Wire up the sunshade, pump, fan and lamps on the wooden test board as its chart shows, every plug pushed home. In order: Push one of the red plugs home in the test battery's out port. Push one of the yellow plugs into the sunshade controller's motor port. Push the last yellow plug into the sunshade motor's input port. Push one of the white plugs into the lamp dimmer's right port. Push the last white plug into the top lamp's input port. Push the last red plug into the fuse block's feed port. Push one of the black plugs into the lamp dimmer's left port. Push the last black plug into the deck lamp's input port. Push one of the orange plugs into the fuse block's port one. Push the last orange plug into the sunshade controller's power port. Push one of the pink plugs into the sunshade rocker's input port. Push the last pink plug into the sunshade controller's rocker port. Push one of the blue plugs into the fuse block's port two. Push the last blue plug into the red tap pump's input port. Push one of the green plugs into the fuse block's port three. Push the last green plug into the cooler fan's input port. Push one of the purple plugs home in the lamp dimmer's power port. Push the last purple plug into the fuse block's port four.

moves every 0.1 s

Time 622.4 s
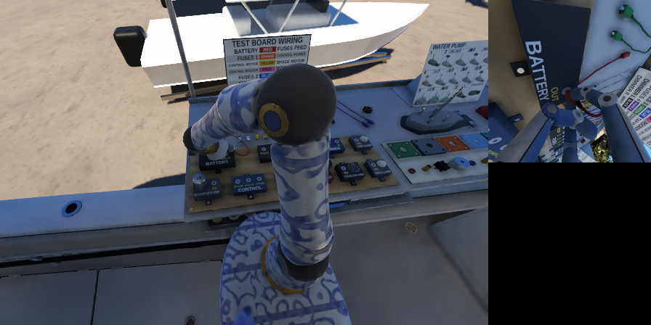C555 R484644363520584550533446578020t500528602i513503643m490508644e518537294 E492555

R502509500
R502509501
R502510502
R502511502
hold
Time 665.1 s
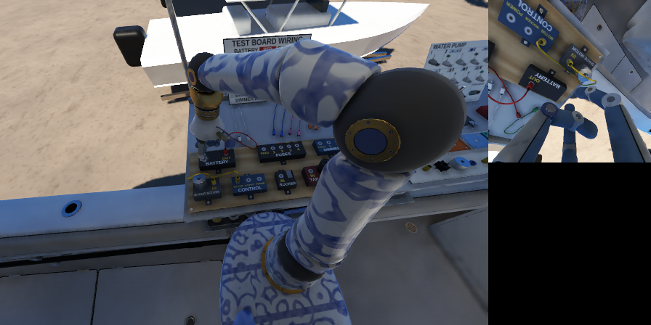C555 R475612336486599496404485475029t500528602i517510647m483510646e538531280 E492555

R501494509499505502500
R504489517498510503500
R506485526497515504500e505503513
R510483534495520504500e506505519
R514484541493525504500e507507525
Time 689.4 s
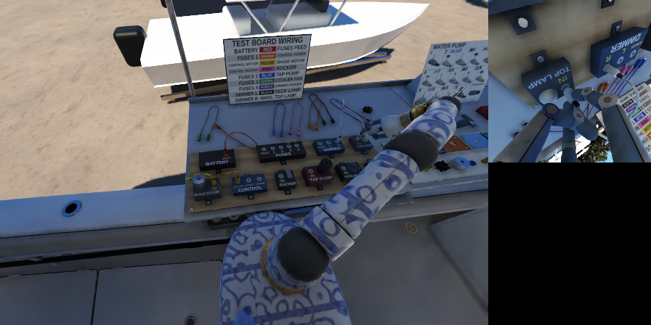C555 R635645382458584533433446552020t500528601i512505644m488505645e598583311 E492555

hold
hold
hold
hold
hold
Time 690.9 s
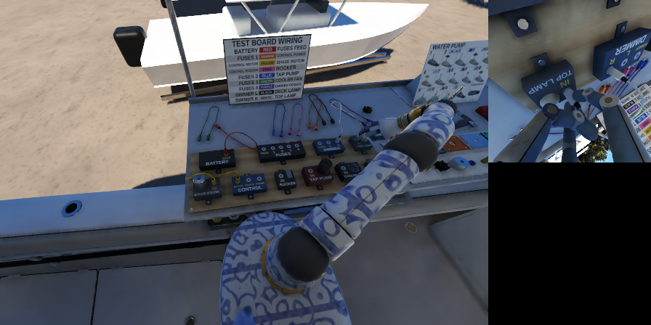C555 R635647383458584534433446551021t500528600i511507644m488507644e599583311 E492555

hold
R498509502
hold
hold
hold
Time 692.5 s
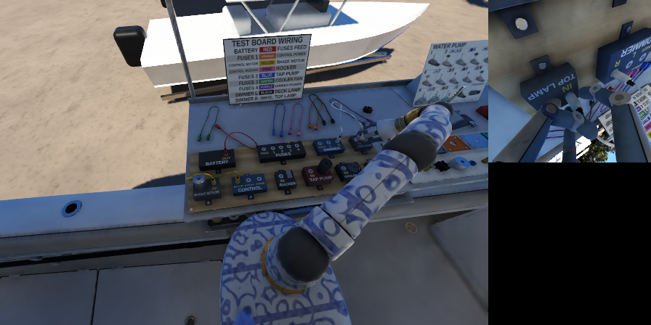C555 R634650383458585533433447552034t500529601i520512643m480511644e598583311 E492555

Ri496498503m504498502
hold
hold
hold
hold
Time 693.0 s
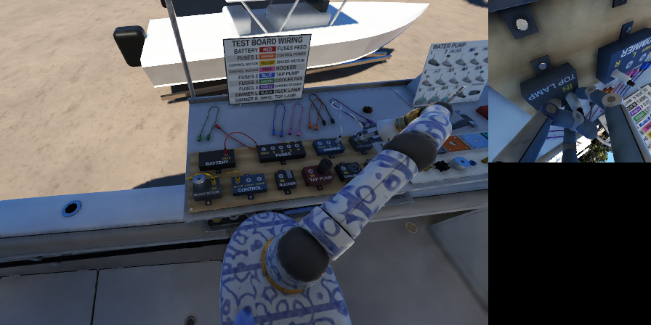C555 R634650383458585533433447552028t500528602i517510646m484509646e598583311 E492555

hold
R502486498499500499500
R502471496497500498500
R493459497493503493500
R482452501489506487500
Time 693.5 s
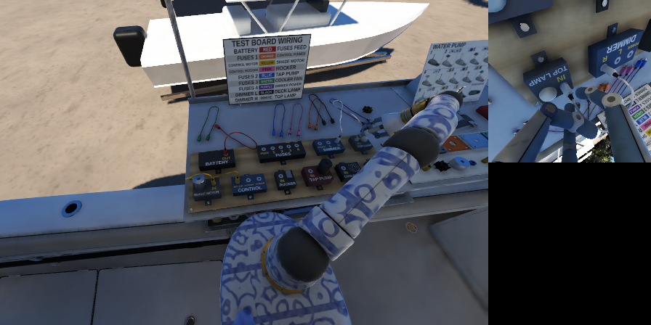C555 R634640381463588529432453556028t500528602i517510646m484509646e594577311 E492555

R470449504486509483500
R462452507484511482500
R453461509484516485500
R445471510485521489500
R441483510488525493500
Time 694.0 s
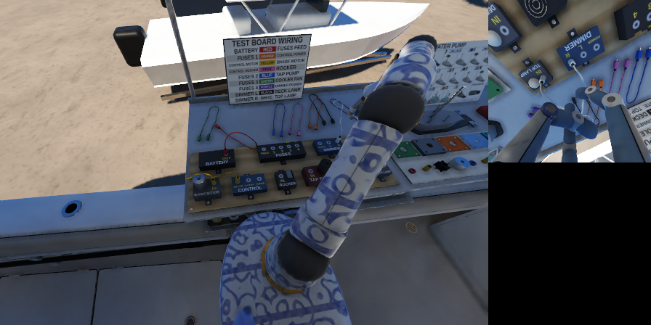C555 R613617385493599509442489581028t500528602i517510646m484509646e568555315 E492555

R439493510492527496500
R438498510494528497500
R438499510494528499500
R439499510494528500500
R439500511494528500500
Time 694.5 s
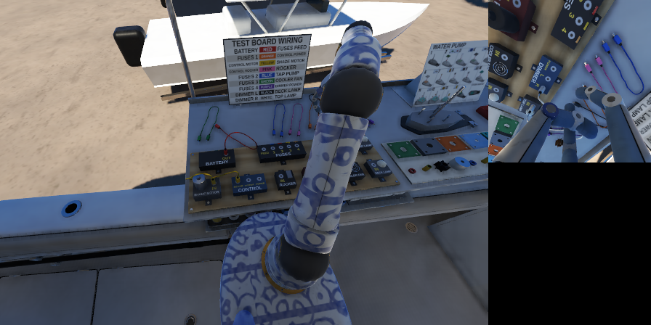C555 R580615391500600498491502600028t500528602i517510646m484509646e548549317 E492555

R439500511494528501500
R439500511495528501500
R440500511495528502500
R440499511495529503500
R440500512495529503500
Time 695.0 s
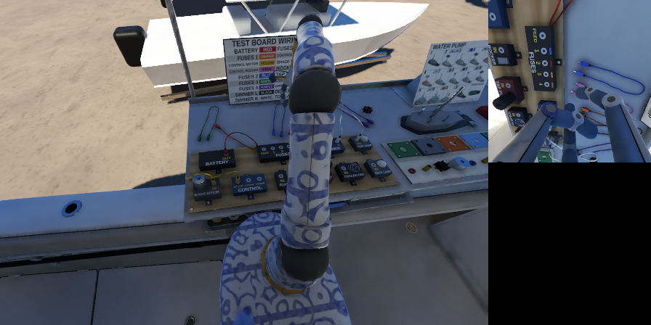C555 R547615397495599490542512590028t500528602i517510646m484509646e535554324 E492555

R441501512496528503500
R441500512496528504500
R441500512496529504500
R441500512497530505500
R441501512498530505500
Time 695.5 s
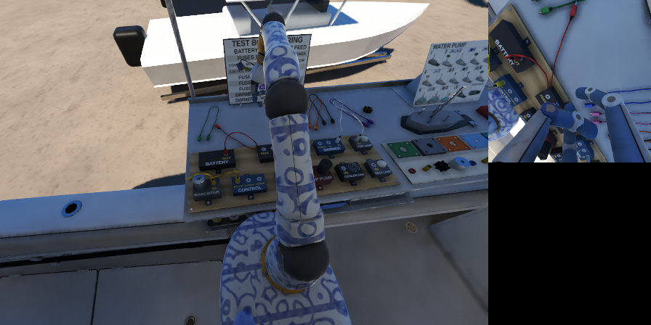C555 R514615404483598488582521554028t500528602i517510646m484509646e525563331 E492555

R445506511498531505500
R450513510499533506500
R459520509500535506500
R467525508500535505500e480490486
R474530507501535504500
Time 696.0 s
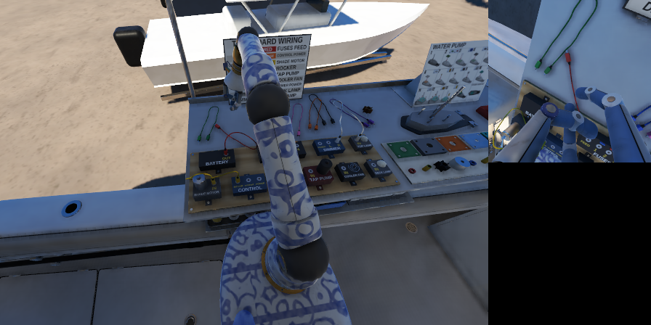C555 R488623410471596500596529497028t500528602i516510646m484509646e514564329 E492555

R478534506502535504500
R482535504502535503500
R484535504502534502500
R486532504503529502500
R490526503503524502500
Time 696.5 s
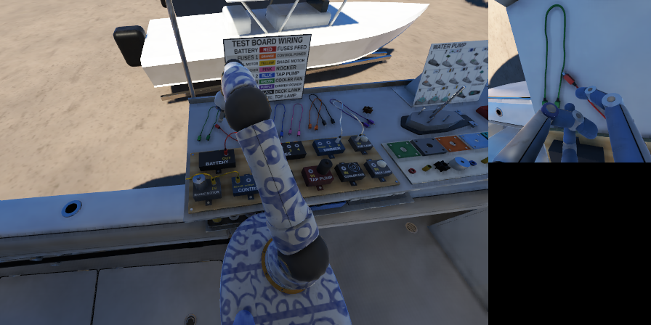C555 R478642413472594521575535444028t500528602i516510646m484509646e504562322 E492555

R496514501502514501500
hold
R501500500
hold
hold
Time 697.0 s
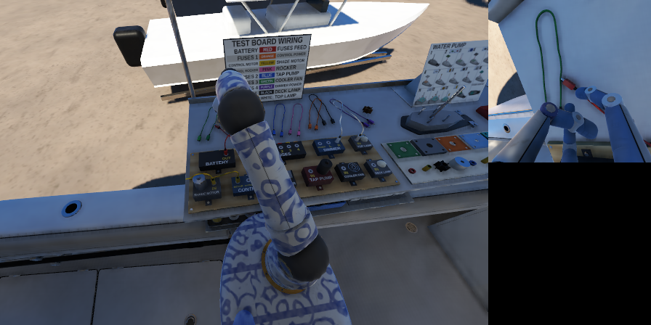C555 R476645414474593526567537436028t500528602i516510646m484509646e501561321 E492555

R500500500
hold
hold
R496514502501501502500
R493527504503501504500
R493529505504501504500
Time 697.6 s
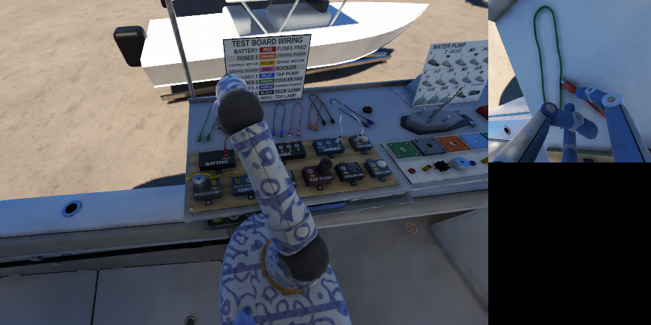C555 R475651415472592527566540436028t500528602i516510646m484509646e501563322 E492555

R494522504503501503500
R497512502
R499504501501500501500
hold
hold
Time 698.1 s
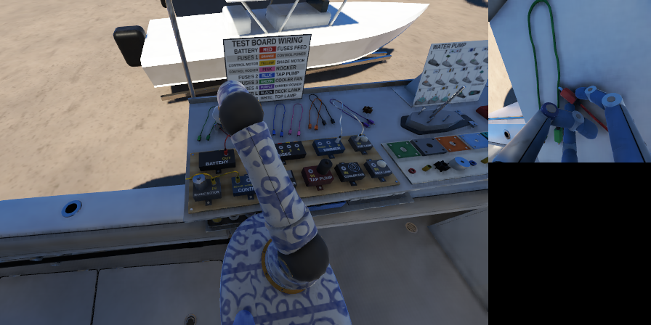C555 R473658416469590530564543437028t500528602i516510646m484509646e501566324 E492555

Ri492495501m508495501
Ri483490490m517490490
Ri483490490m517490490
Ri482491489m518492489
Ri480496489m520497489
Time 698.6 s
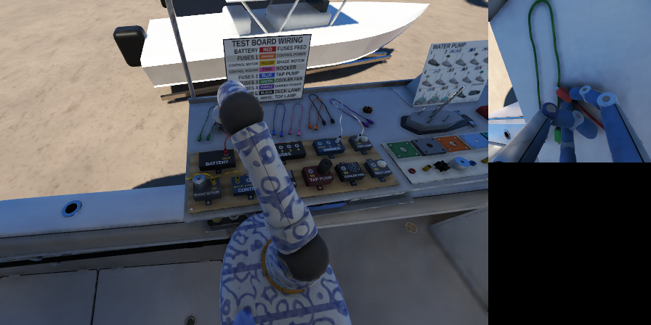C555 R473658416469590530564543437019t500528602i512502644m488501644e501565324 E492555

Ri478500488m522500488
hold
Rt500500499
Rt500500498
hold
hold
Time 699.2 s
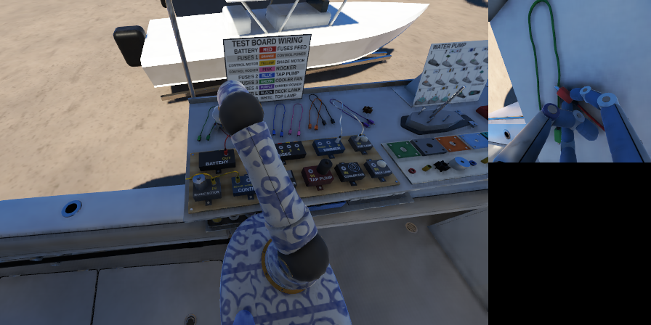C555 R473658416469590530564543437019t500528600i512503644m488502644e501565324 E492555

hold
R502486496498499498500
R505472493497497496500
R507459491495496494500
R508451489493495492500
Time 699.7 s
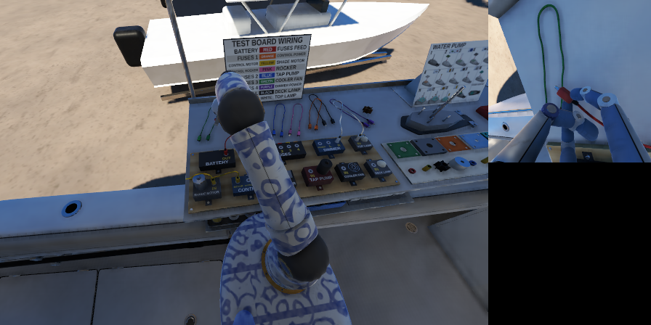C555 R475644413474593524569536437019t500528600i512503644m488502644e501562321 E492555

R509444487493494491500
R511443485492494490500
R517446482490492488500
R524453478489489485500
R534466471488486482500
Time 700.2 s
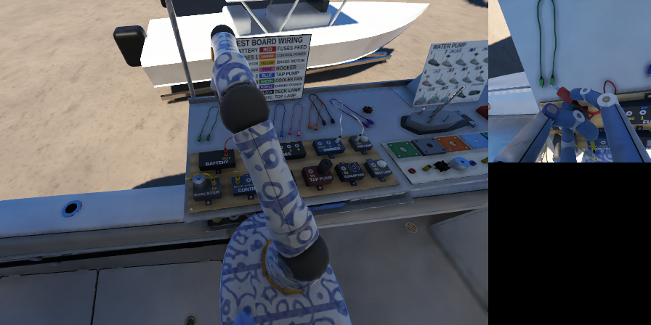C555 R483619403490599508582513444019t500528600i512503644m488502644e503558318 E492555

R542480466487484479500
R546492465488483477500
R546499464490482476500
R547504463491482475500
R547509464493482474500
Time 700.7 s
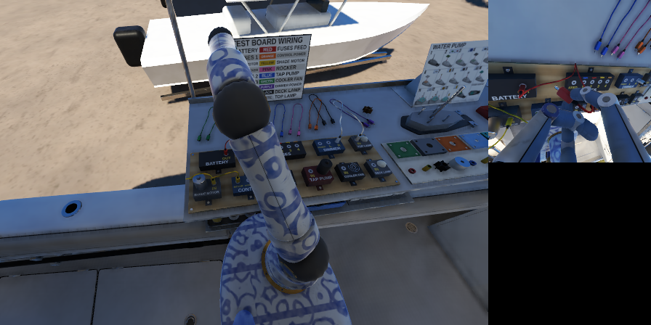C555 R510615382535593492591464477019t500528600i512503644m488502644e502550308 E492555

R543521468495483474500
R537532472496485476500
R527541480497489480500
R518543488499492485500e477513497
R511538493500494489500
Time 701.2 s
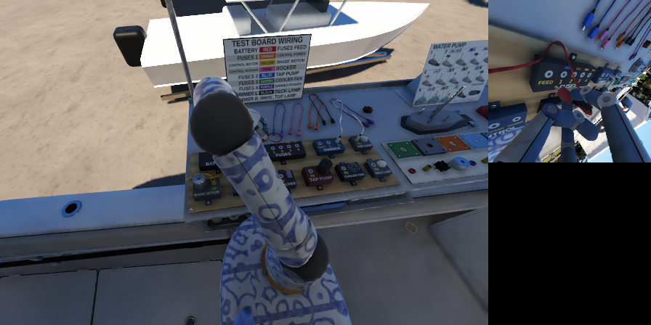C555 R526633371566575498575434498019t500528600i512503644m488502644e494549299 E492555

R507529496500496493500
R504516498500498496500
R502505499
hold
hold
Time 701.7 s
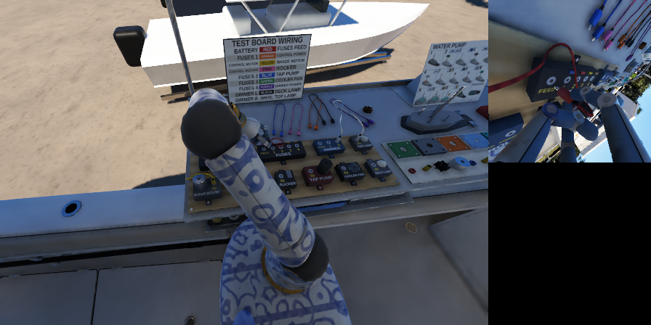C555 R528639370570572500572430500019t500528600i512503644m488502644e490553300 E492555

hold
hold
hold
R500504501
R499509502
R499510502
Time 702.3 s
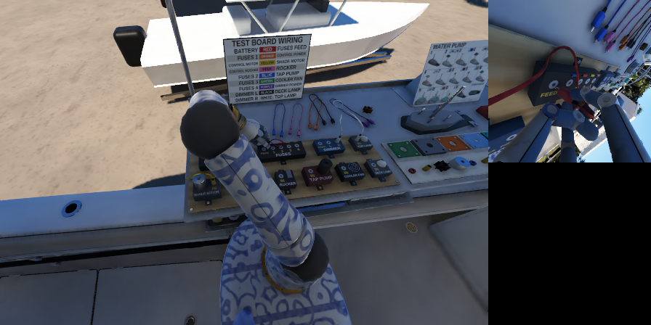C555 R528642371570572500572430500019t500528600i512503644m488502644e489554301 E492555

R500507501
R499504500
R497501500
R494500500
R492500500500500501500
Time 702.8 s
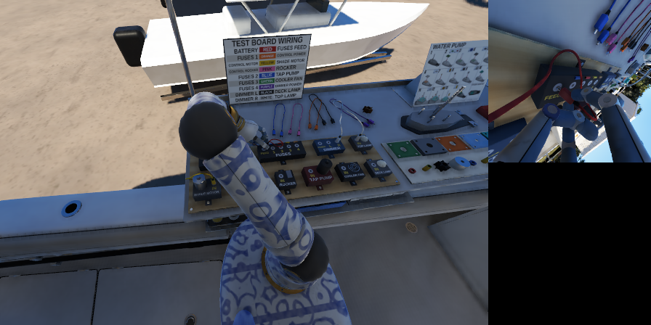C555 R526643371570572500572430500020t500528600i512505644m488504645e488555302 E492555

R491501500500500503500
R492501501500500505500
R495500501500500508500
R498500500500500511500
R501500500500500512500
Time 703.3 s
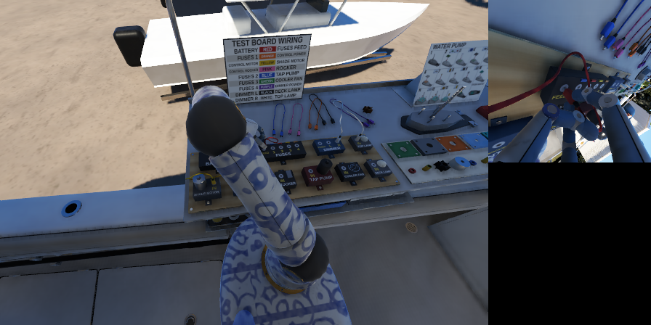C555 R523643371560580500580440500021t500528600i511506644m488506645e492552301 E492555

R500500500500500511500
R500500501500500507500
hold
R500500500
R499500500500500501500
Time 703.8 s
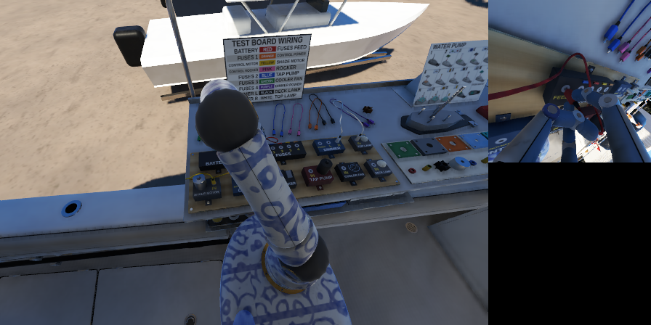C555 R523643371553585500585447500020t500528600i511506644m488506645e496549301 E492555

hold
hold
R501503500
R502505499
R502506499
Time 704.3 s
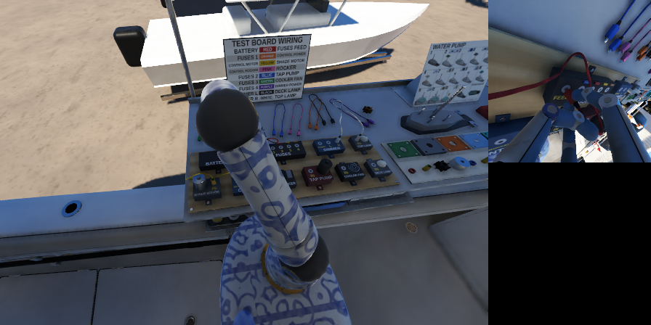C555 R524643371553585500585447500020t500528600i511506644m488506645e496549301 E492555

R501507500
R500508500
R500509500
R501509501
R501508500
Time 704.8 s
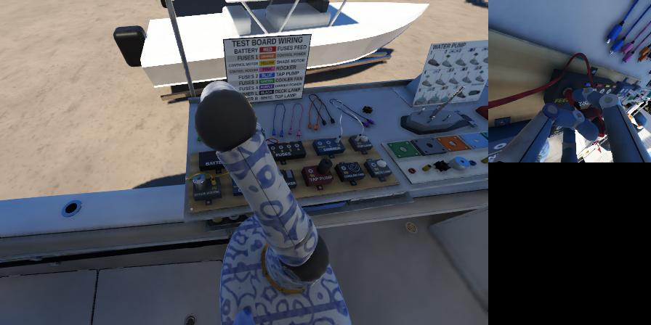C555 R524645371553585501585447500021t500528600i511507644m488506644e496549302 E492555

R502510500
R502511500
hold
hold
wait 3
Rt500500502i508505499m492505499
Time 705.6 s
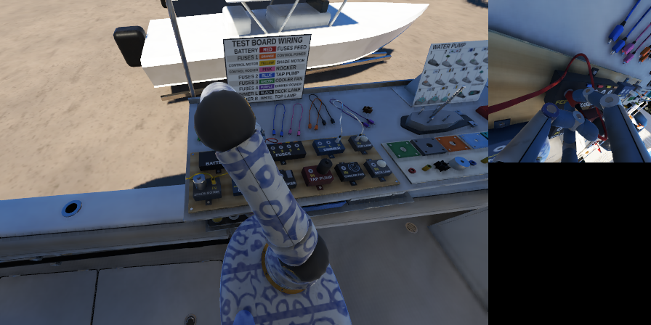C555 R524646371553585501585447500021t500528600i512507643m488507644e495550302 E492555

hold
Ri508505498m492504498
Rt500500499i507504500m493504500
Rt500499499i501500503m499500503
Ri496497503m503498503
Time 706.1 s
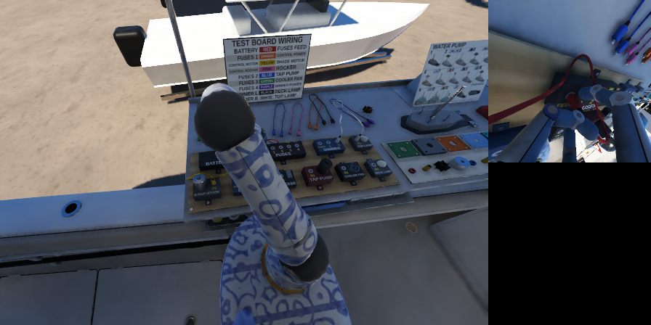C555 R524648371553585500585447500035t500528600i521513642m479512643e495550302 E492555

Rm505497502
Rt500500501i497498502m503498502
Ri499499502
Rt500501502
hold
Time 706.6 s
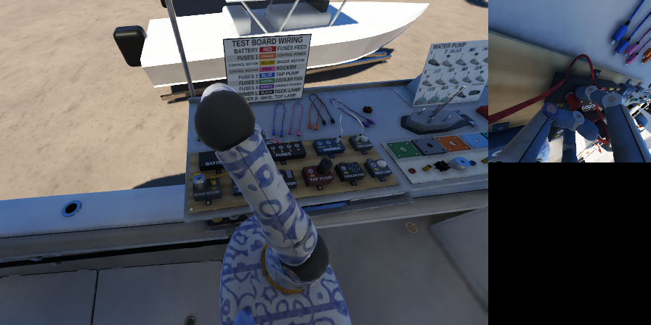C555 R524648371553585500585447500029t500529601i517510646m483510646e495550302 E492555

Rt500500502
hold
R500498500499500500500
R497489500
R494478501500497502500
R493466503499490506500
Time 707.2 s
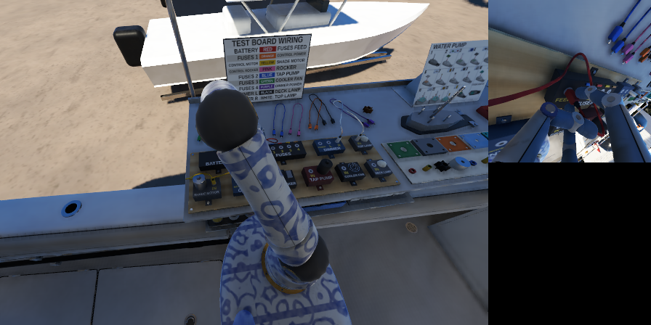C555 R523643371552586501586448502029t500528602i517510646m483510646e497548300 E492555

R494460506498482510500
R498460508497477513500
R500462509496474514500
R501465510495474514500
R501469509494476512500
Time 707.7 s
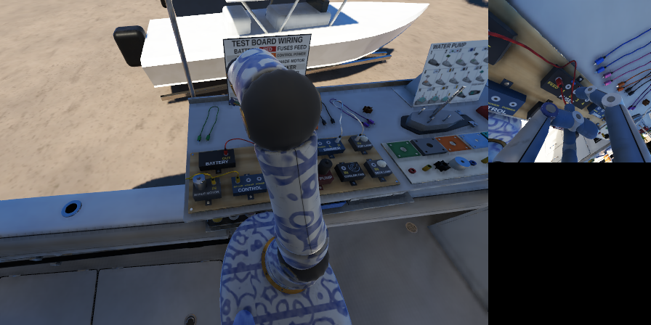C555 R520624375530595512587467537029t500528602i517509646m483510646e515537292 E492555

R501481506496485507500
hold
hold
R500501500500500500500
hold
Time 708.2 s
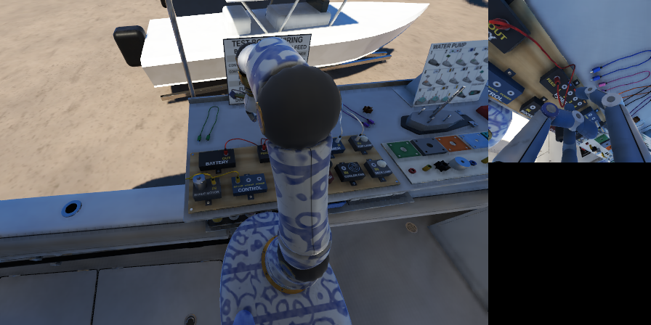C555 R520618377520597512581477554029t500528602i517509646m483510646e518536291 E492555

B500496500
B500488500
B500479500
B500471500
B500464500
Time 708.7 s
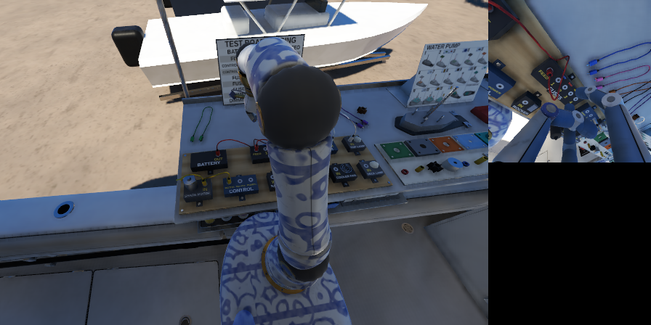C555 R521618377520597512581477553028t500528602i517509646m483510646e517536291 E492555

B499458500
B499452500
B499447500
B500444500
B500442499
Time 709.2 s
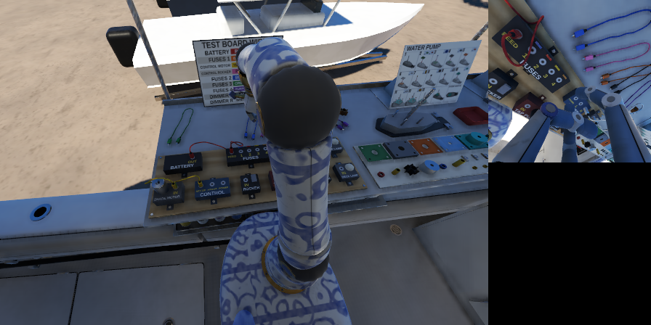C555 R520618377520597512581477553029t500528602i517509646m483510646e515536291 E492555

B499442499
B499443500
B500444500
B500448500
B499452500
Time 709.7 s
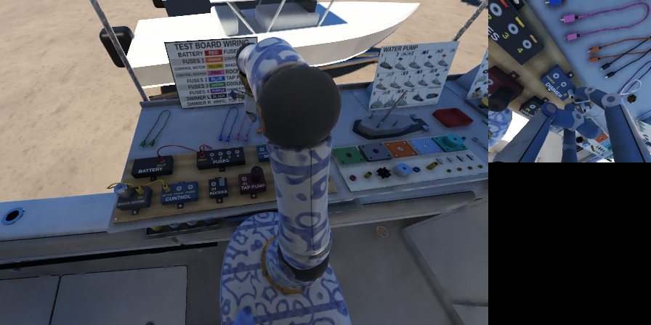C555 R520618377520597512581477553029t500528602i517509646m483510646e515536291 E492555

R499499499 B499458500
B500465500
B500472500
B500481500
B500489500
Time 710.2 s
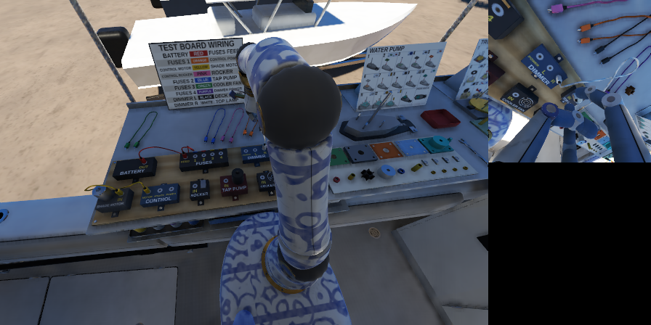C555 R520618377519597512581477553029t500528602i517509646m483510646e517536291 E492555

hold
hold
hold
hold
hold
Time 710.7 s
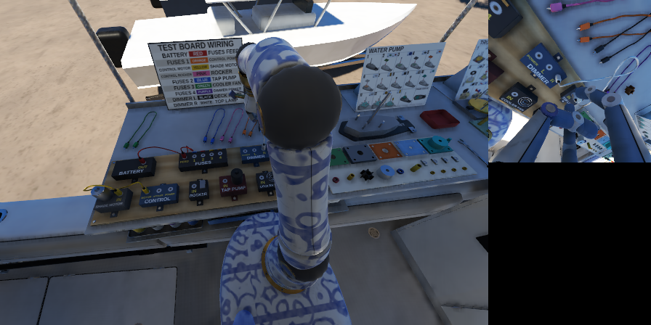C555 R521618377520597512581477553029t500528602i517509646m483510646e518536291 E492555

hold
hold
R492498511499491501500
R482497522499482503500
R475498532498474504500
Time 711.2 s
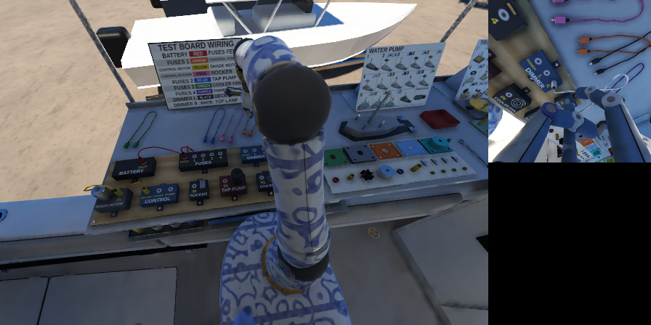C555 R515617383515598514571480567029t500528602i517509646m483509646e517537295 E492555

R472500537496469504500
R473509539494467504500
R477520539493467504500
R484534536492468504500
R492545533491470504500
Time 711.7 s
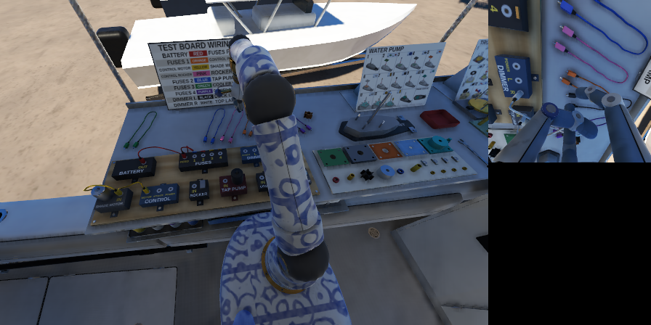C555 R504628403502600505520495598029t500528602i517509646m483509646e514552318 E492555

R508548530491474503500
R525544526491479502500
R539530520493486501500
R544517514496492500500
R539507509498496500500
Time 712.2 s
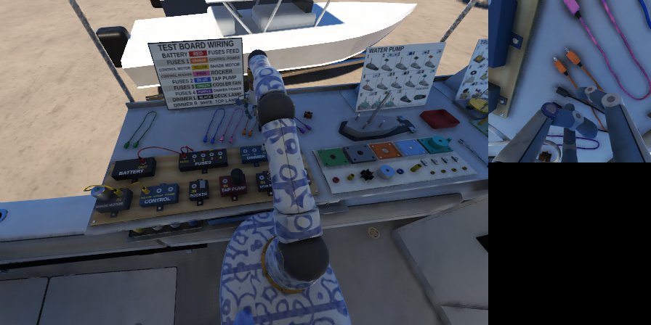C555 R520644414501600491492509599028t500528602i517509646m483509646e523575338 E492555

R529503506
R516502503
hold
hold
R500499500
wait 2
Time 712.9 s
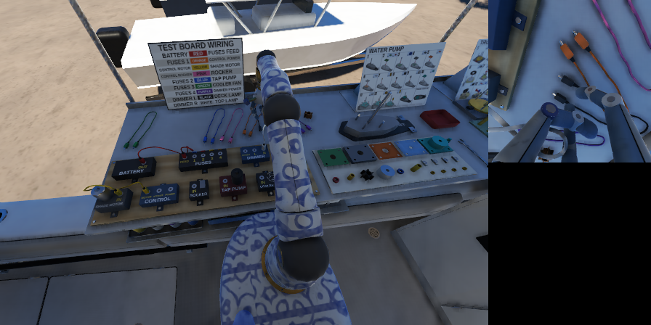C555 R526645415501600491491509599028t500528602i517509646m483509646e527577339 E492555

hold
R500515497498499500500
R500529495497498500500
R500531495497499499500
R500524496498499499500
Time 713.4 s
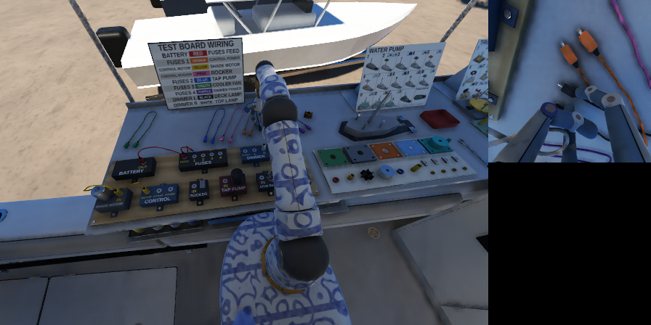C555 R526656413502599487490513599029t500528602i517509646m483509646e526580341 E492555

R500513498
R500504500
hold
hold
hold
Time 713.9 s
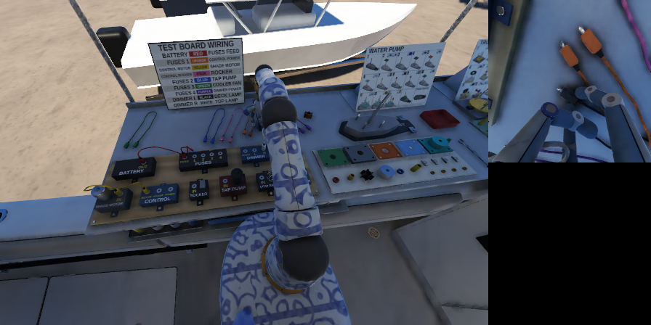C555 R526658413502599487489514598029t500528602i517509646m483509646e526581341 E492555

Ri486492494m513493495
Ri483490490m517490490
Ri483490489m517491489
Ri482493489m518493489
Ri480498488m520497488
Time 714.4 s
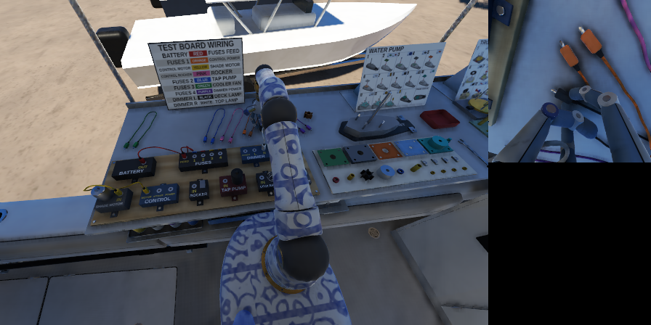C555 R526658413502599487489514598019t500528602i512501643m488501643e526581341 E492555

Rm522501488
Rm522502488
Rt500500498i480499489
hold
hold
